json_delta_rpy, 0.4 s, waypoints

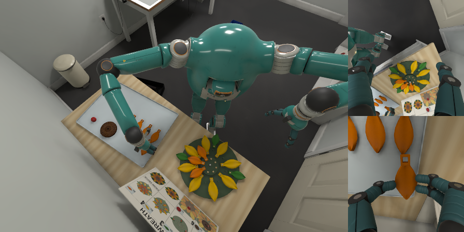R 463 -374 844, -1 0 -100, 30 96 0, 36, tips 0 -28 130, 12 25 131, -12 25 130. L 359 223 1059, 0 1 -100, 93 36 0, 126, tips 0 75 145, 12 -74 147, -12 -74 147. Base. Camera 651 -150 1711, -42 -10 -90, -13 99 -5

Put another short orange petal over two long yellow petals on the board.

{"right": {"position": {"x": 74.7, "y": 149.6, "z": -0.2}, "rotation": {"roll": 0.2, "pitch": -0.5, "yaw": 4.0}, "grip": 0.17, "thumb": {"thumb_x": 0.0, "thumb_y": 2.9, "thumb_z": -0.9}, "index": {"index_x": 0.0, "index_y": -2.8, "index_z": -0.7}, "middle": {"middle_x": 0.0, "middle_y": -2.8, "middle_z": -0.7}}, "left": {"position": {"x": -0.1, "y": 0.0, "z": -0.1}, "rotation": {"roll": -0.1, "pitch": 0.0, "yaw": 0.0}}, "base": {"forward": 0.0, "left": 0.1, "turn_left": 0.0}}
